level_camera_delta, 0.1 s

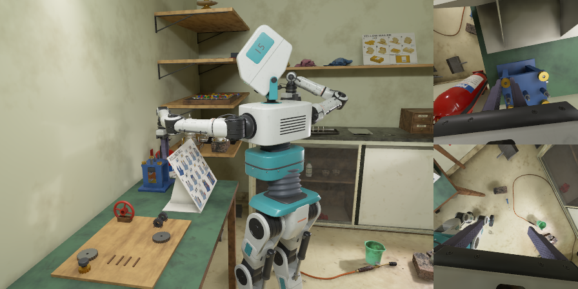R 444 320 1868, 0 100 0, 81 0 58, 128. L -308 492 1714, 0 100 -1, -22 -1 -98, 24. Base. Camera 659, -1 24 97, 100 2 0

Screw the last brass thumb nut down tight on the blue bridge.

R500500500 L500500500500503500476 B500500500
